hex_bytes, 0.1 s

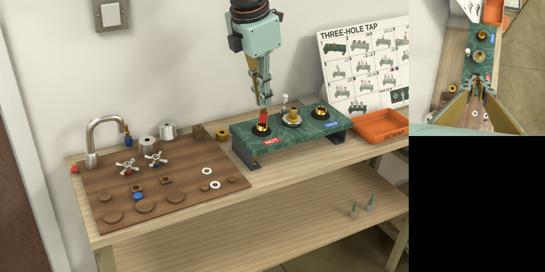R 159 539 946, 22 97 10, 42 0 -91, 7. Camera 720, 0 57 82, 100 -1 0

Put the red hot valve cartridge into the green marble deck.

7F7800824800800800FFF
